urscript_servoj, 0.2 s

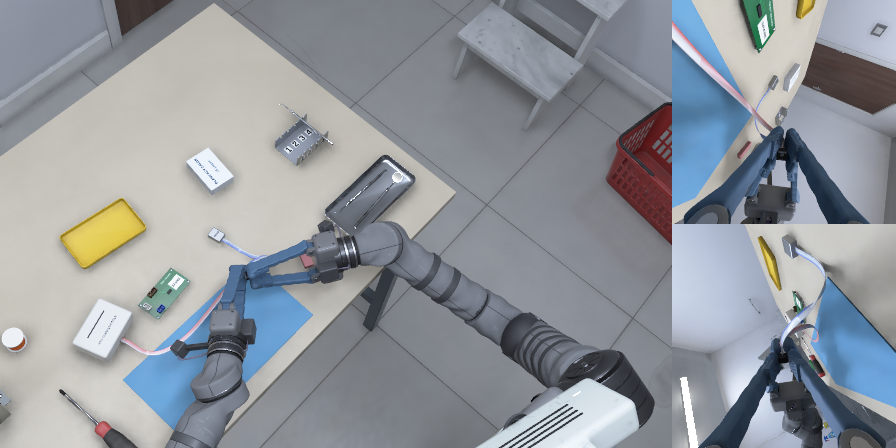R joints 21 22 -22 99 -107 55 -140, 597 -24 100, 43 89 -13, -34 2 -94, 13. L joints 49 39 -70 108 18 -29 -20, 621 -4 92, 69 -68 -26, 34 -2 94, 3. Camera 126 357 1466, 30 -37 -88, -64 -76 10
servoj([0.3702, 0.3875, -0.3784, 1.7287, -1.8631, 0.9657, -2.4521]) # right
rq_move(227) # right
servoj([0.8526, 0.6816, -1.2288, 1.8865, 0.3160, -0.5011, -0.3554]) # left
rq_move(249) # left

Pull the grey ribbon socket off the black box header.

servoj([0.3702, 0.3875, -0.3782, 1.7290, -1.8642, 0.9647, -2.4507]) # right
rq_move(255) # right
servoj([0.8209, 0.6596, -1.1947, 1.9139, 0.2998, -0.6096, -0.3160]) # left
rq_move(239) # left
